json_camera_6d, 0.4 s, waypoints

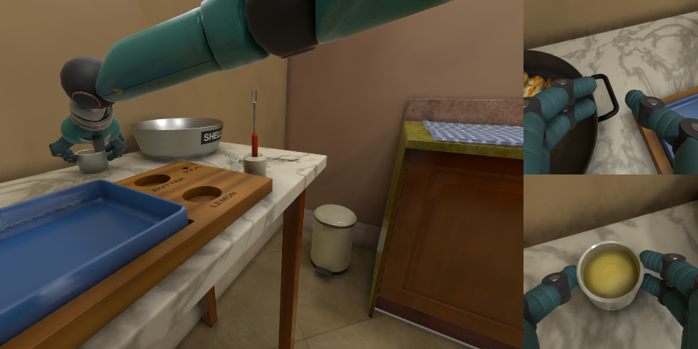R -380 -44 511, -55 38 74, 71 -24 66, 49, tips 0 -34 145, 12 32 147, -12 32 146. L -416 -46 -4, -48 40 78, 78 -23 59, 25, tips 0 22 146, 12 -21 147, -12 -21 147. Base. Head -46 20. Camera 1073, 0 -94 -34
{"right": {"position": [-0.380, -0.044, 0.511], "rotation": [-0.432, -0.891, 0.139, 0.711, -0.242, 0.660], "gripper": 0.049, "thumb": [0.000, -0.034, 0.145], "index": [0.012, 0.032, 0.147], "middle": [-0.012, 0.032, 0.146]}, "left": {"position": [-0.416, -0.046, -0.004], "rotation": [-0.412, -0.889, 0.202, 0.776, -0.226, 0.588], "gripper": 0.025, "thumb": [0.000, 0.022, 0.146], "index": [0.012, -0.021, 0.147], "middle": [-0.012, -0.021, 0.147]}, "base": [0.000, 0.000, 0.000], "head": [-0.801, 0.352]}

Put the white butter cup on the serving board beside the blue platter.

{"right": {"position": [-0.372, -0.077, 0.493], "rotation": [-0.447, -0.886, 0.124, 0.685, -0.251, 0.684], "gripper": 0.035, "thumb": [0.000, -0.023, 0.143], "index": [0.012, 0.024, 0.145], "middle": [-0.012, 0.023, 0.144]}, "left": {"position": [-0.416, -0.046, -0.004], "rotation": [-0.412, -0.889, 0.202, 0.776, -0.226, 0.588], "gripper": 0.026, "thumb": [0.000, 0.022, 0.146], "index": [0.012, -0.021, 0.147], "middle": [-0.012, -0.021, 0.147]}, "base": [0.000, 0.000, 0.000], "head": [-0.800, 0.352]}
